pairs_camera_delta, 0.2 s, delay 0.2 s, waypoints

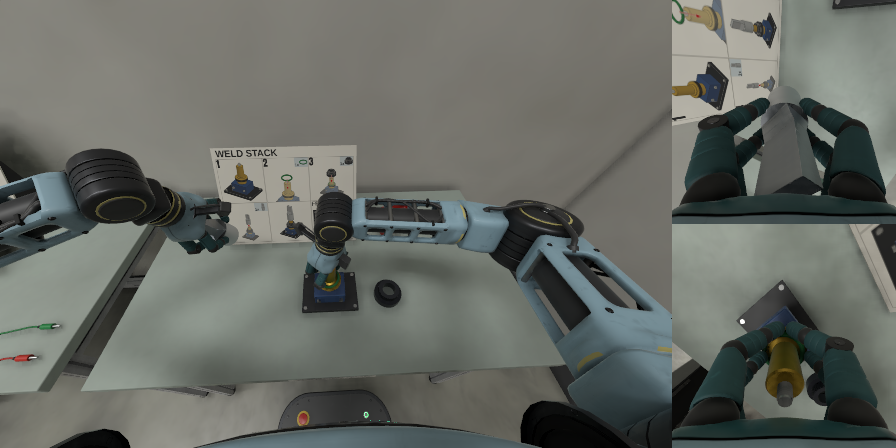R -31 117 560, -13 58 80, 58 -62 54, 0, tips 19 -7 131, 19 10 131, -19 32 131, -19 -27 131. L -259 13 483, 4 26 97, 10 96 -26, 29, tips 19 23 131, 19 -22 131, -19 -22 131, -19 23 131. Base. Camera 606, 0 -66 -75

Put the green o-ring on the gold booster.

R: position x=+2 y=-11 z=-14 rotation rx=-0.1 ry=+0.4 rz=+0.3 grip=+80 thumb thumb_x=+0 thumb_y=-42 thumb_z=-1 index index_x=+0 index_y=+39 index_z=+0 middle middle_x=+0 middle_y=+15 middle_z=+1 ring ring_x=+0 ring_y=-22 ring_z=+0 | L: position x=+0 y=-1 z=-1 grip=-14 thumb thumb_x=-2 thumb_y=-26 thumb_z=-10 index index_x=+1 index_y=+40 index_z=-24 middle middle_x=+1 middle_y=+38 middle_z=-21 ring ring_x=+1 ring_y=-41 ring_z=-26 | base forward=+0 left=+0 turn_left=+0.0
